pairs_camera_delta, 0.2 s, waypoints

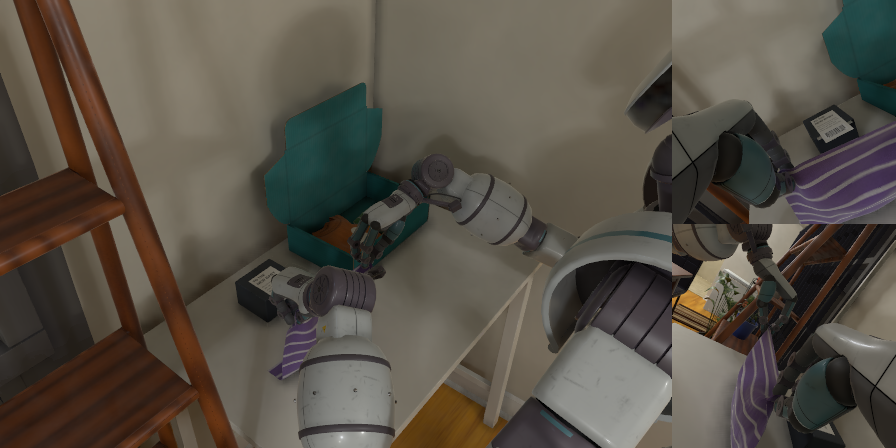R 72 80 1293, -35 88 32, -74 -5 -67, 0, tips 22 53 151, 31 70 154, 6 65 152. L -79 181 1132, -8 65 76, 74 55 -39, 0, tips 22 -51 152, 29 -68 155, 7 -61 153. Base. Camera 999, -1 -81 -58

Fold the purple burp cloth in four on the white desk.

R: position x=+11 y=+14 z=-1 rotation rx=+0.4 ry=+0.3 rz=-0.4 thumb thumb_x=+2 thumb_y=+16 thumb_z=-6 index index_x=-1 index_y=-15 index_z=-6 middle middle_x=+0 middle_y=-2 middle_z=-1 | L: position x=+11 y=+14 z=-1 rotation rx=-0.8 ry=+0.4 rz=-0.6 thumb thumb_x=+2 thumb_y=-21 thumb_z=-8 index index_x=+0 index_y=+15 index_z=-6 middle middle_x=+0 middle_y=+5 middle_z=-2 | base forward=+0 left=+0 turn_left=+0.0
